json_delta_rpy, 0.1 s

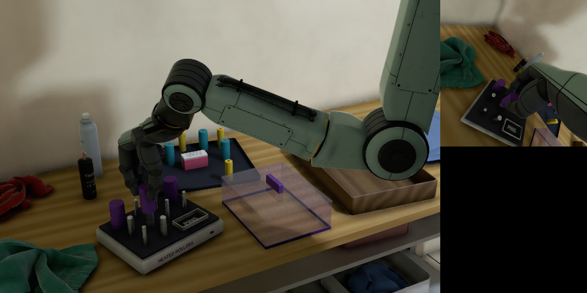R 449 319 124, -1 0 -100, 99 14 -1, 19, tips 19 37 148, 31 73 150, 8 76 149, -13 51 67. Base. Camera -453 753 691, 75 -50 -44, -57 -82 -3

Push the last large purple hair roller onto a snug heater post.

{"arm": {"position": {"x": -0.6, "y": 0.4, "z": -6.1}, "grip": 0.03}}
